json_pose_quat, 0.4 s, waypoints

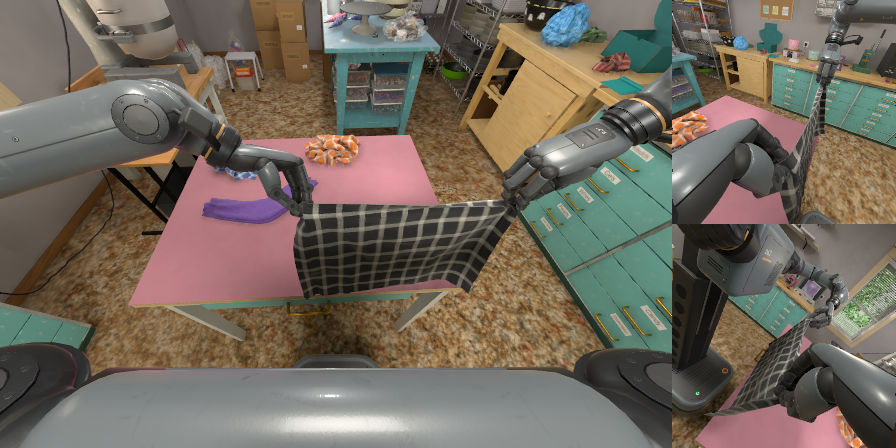R 386 -333 401, -2 7 -100, -10 99 7, 0, tips 13 47 120, 24 52 123, 6 58 125, -13 50 121. L 368 63 396, -53 -36 -77, -69 71 14, 0, tips 15 -48 120, 24 -54 125, 6 -57 125, -13 -50 121. Base. Head 0 54. Camera 122 0 700, 58 0 -81, 0 -100 0
{"right": {"position": [0.386, -0.333, 0.401], "rotation": [0.006, 0.048, -0.998, -0.036], "gripper": 0.000, "thumb": [0.013, 0.047, 0.120], "index": [0.024, 0.052, 0.123], "middle": [0.006, 0.058, 0.125], "ring": [-0.013, 0.050, 0.121]}, "left": {"position": [0.368, 0.063, 0.396], "rotation": [0.335, 0.378, -0.861, 0.065], "gripper": 0.000, "thumb": [0.015, -0.048, 0.120], "index": [0.024, -0.054, 0.125], "middle": [0.006, -0.057, 0.125], "ring": [-0.013, -0.050, 0.121]}, "base": [0.000, 0.000, 0.000], "head": [-0.001, 0.950]}

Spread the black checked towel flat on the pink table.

{"right": {"position": [0.426, -0.332, 0.360], "rotation": [0.006, 0.048, -0.998, -0.035], "thumb": [0.021, 0.070, 0.108], "index": [0.023, 0.037, 0.116], "middle": [0.006, 0.047, 0.120]}, "left": {"position": [0.408, 0.066, 0.354], "rotation": [0.331, 0.383, -0.860, 0.063], "thumb": [0.021, -0.070, 0.107], "index": [0.022, -0.035, 0.116], "middle": [0.006, -0.045, 0.120]}}
